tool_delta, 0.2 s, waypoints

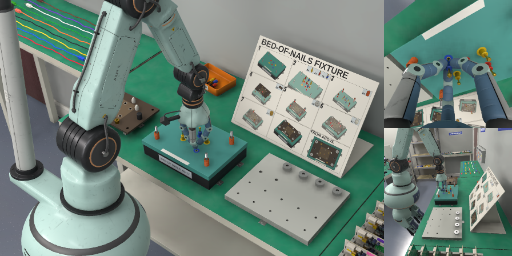R -51 1187 1358, 0 100 1, 13 -1 99, 7, tips 0 -10 146, 11 6 146, -11 6 146. Base. Camera 2081, -3 64 77, 100 5 0

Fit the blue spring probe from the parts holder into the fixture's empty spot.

R500500505500500500493t500509495i490494494m510494494 B500500500
